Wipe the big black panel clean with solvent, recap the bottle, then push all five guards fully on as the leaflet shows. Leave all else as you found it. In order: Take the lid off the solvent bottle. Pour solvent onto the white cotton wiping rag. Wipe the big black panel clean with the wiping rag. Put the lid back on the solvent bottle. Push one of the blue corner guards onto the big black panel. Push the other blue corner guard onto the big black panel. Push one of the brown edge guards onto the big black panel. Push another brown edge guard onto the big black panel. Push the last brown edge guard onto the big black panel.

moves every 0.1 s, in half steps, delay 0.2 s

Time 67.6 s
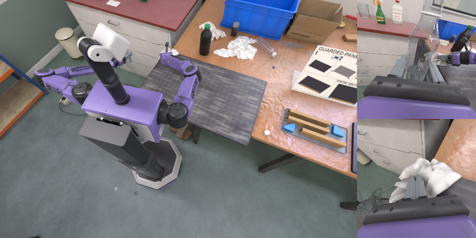C563 R465742526488554583599500515003e509682412 L400714499555514582583500444050e309674406

R506378527504500502500
R497356508
R496358501
R496376496
R493416474497498500500
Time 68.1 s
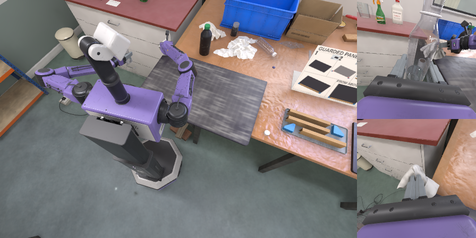C563 R467724534488551585599500514003e506675413 L400714499555514582583500444050e309674406

R487458447494498500500
R478506425493496498500
R473546419490496498500
R467586425490494498500
R468614432492494500500
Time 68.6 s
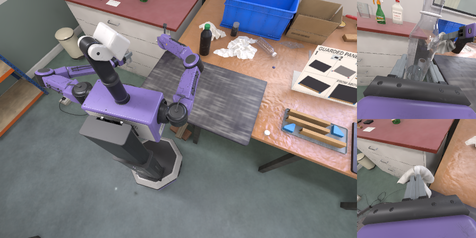C563 R464711525487553584599500515003e514662411 L400714499555514582583500444050e309674406

R472628442494494500500
R478620452494496500500
R485598465
R486574472497498500500
R479552457497496500500
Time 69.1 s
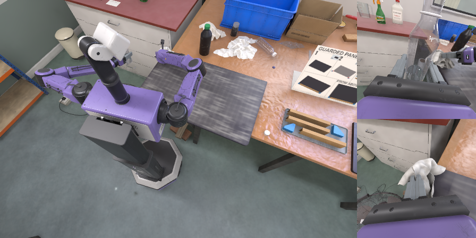C563 R458736511485558580598500519003e518671410 L400714499555514582583500444050e309674406

R468538435494494500500
R460524415493494498500
R457514412490494498500
R469512433
hold
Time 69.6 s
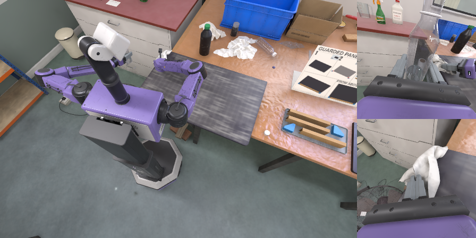C563 R452742501483559579598500521003e520674409 L400714499555514582583500444050e309674406

R494512487
hold
hold
hold
hold
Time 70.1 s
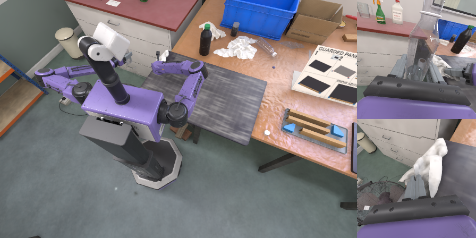C563 R449742495482561577597500523003e521672409 L400714499555514582583500444050e309674406

hold
hold
hold
hold
hold
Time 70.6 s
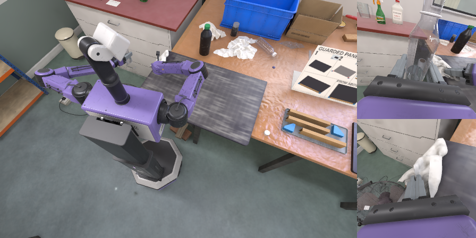C563 R449742495482561577597500523003e521672409 L400714499555514582583500444050e309674406

hold
hold
hold
hold
hold
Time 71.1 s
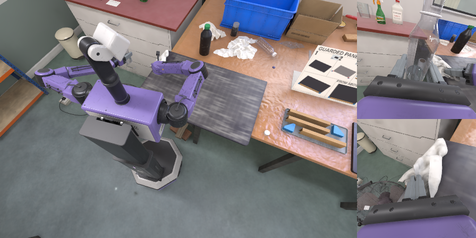C563 R449742495482561577597500523003e521672409 L400714499555514582583500444050e309674406

hold
R478512455493496498500
R459512413490492498500
R440510378489486497500
R449510379490486498500
